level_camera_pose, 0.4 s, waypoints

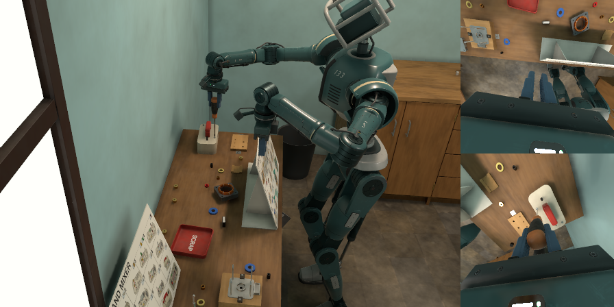R -49 1041 1904, 0 100 1, -93 -1 36, 29. L 123 903 1340, 0 100 0, 22 0 98, 13. Base. Camera 1275, 1 56 83, 100 -2 0
R488760726500600501407499536029 L531726585500600500522500598013 B500500500

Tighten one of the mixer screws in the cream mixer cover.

R487759726500600501404500472000
